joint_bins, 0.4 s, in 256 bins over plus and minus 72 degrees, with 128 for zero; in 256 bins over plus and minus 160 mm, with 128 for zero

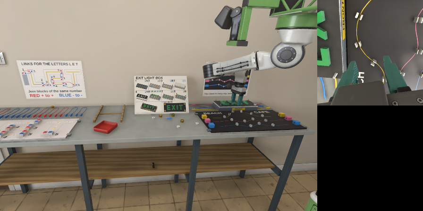R joints -43 72 97 98 -70 -86 17, 767 -80 107, 1 0 -100, -96 -27 -1, 50. Torso joints 549. Base. Camera -379 644 537, 93 -11 -36, -11 -99 2

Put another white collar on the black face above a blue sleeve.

102 131 135 142 128 131 139 137 128 128 128 128
